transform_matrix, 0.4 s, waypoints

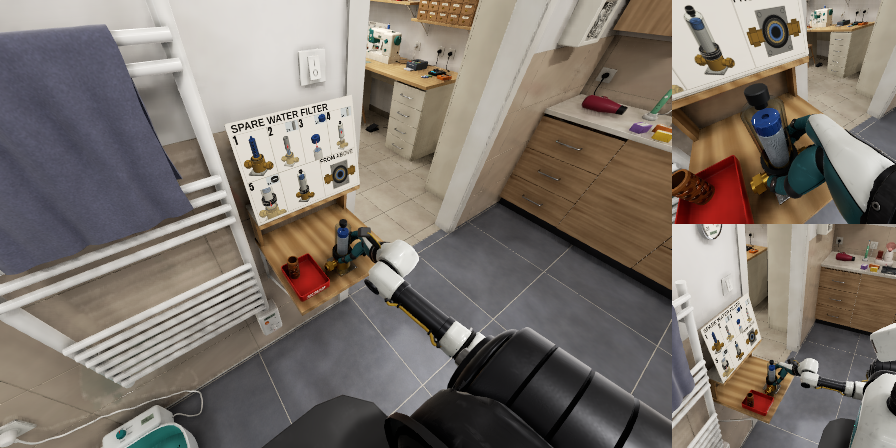R 485 -376 66, 51 49 -71, 69 -72 0, 55, tips 15 12 125, 24 82 126, 6 81 126, -10 43 56, -22 41 52. Base. Head -35 43. Camera 69 -53 684, 59 -41 -69, -57 -82 1
matrix: 0.513 0.694 0.505 0.485 0.493 -0.720 0.489 -0.376 0.703 -0.002 -0.711 0.066; gripper: 0.055; thumb: 0.015 0.012 0.125; index: 0.024 0.082 0.126; middle: 0.006 0.081 0.126; ring: -0.010 0.043 0.056; little: -0.022 0.041 0.052
base: 0.000 0.000 0.000
head: -0.603 0.744

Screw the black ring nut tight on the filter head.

matrix: 0.697 0.194 0.690 0.485 0.137 -0.981 0.138 -0.374 0.704 -0.002 -0.711 0.065; gripper: 0.039; thumb: 0.017 0.019 0.124; index: 0.023 0.077 0.125; middle: 0.006 0.075 0.125; little: -0.021 0.040 0.053
base: 0.000 0.001 0.001
